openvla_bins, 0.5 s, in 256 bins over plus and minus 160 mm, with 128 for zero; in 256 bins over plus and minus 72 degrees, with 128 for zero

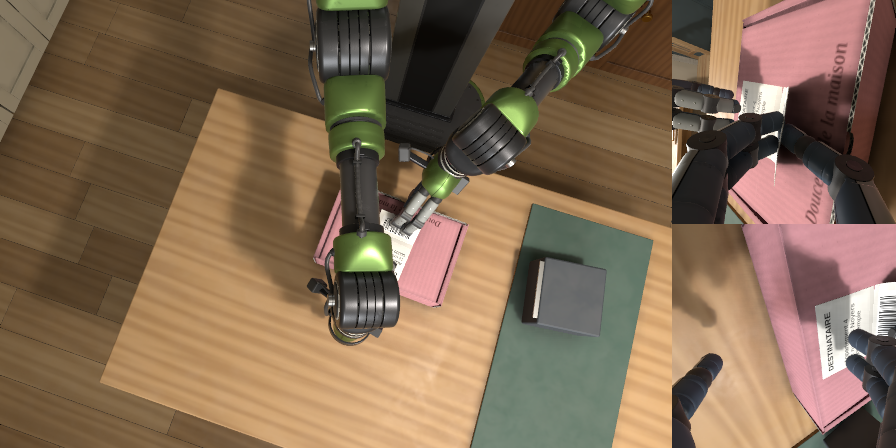R 55 117 841, 23 -17 96, 46 -85 -26, 105, tips 0 -61 146, 12 61 147, -12 60 147. L 116 -5 851, -50 67 56, 21 -53 82, 0, tips 0 4 145, 12 -8 146, -12 -10 147. Base. Camera 933, 0 -19 -98

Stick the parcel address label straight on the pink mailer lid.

128 128 128 128 128 128 213 128 128 128 128 128 128 128 128 128 126 127 128 128 128 128 0 128 128 128 128 128 128 128 128 128 128 128 128
